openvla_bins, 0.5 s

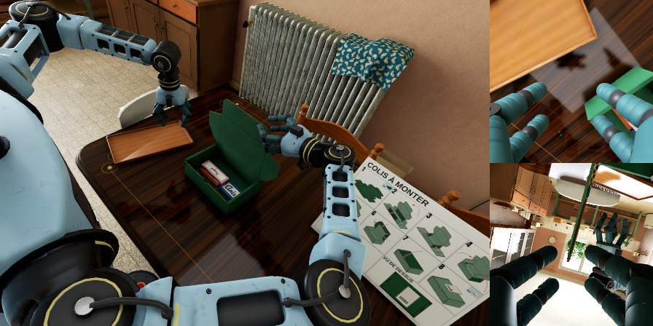R 65 -96 694, -64 -44 63, -73 61 -32, 25, tips 19 -21 131, 19 21 131, -19 21 131, -19 -21 131. L -237 -145 838, -13 62 77, 99 4 13, 47, tips 19 32 130, 19 -31 131, -19 -31 131, -19 31 130. Base. Camera 715, 13 -68 -72

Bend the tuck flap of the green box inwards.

125 125 131 128 128 128 59 128 128 128 128 128 128 128 128 128 128 128 128 128 128 128 128 128 128 109 128 128 128 128 128 128 128 128 128 128 128 128 128 128 128
